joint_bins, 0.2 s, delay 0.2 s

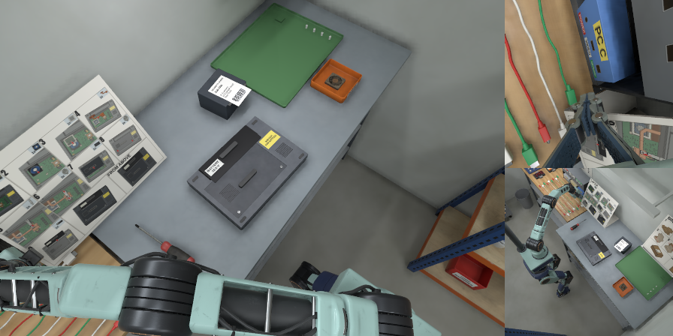R joints -31 60 1 59 -27 38 -41, 726 336 50, 50 0 -87, 87 0 50, 0. Torso joints 354. Base. Camera 197 129 884, 27 -36 -89, -80 -60 0

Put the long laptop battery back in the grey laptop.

129 126 128 132 128 126 128 1 128 128 128 128
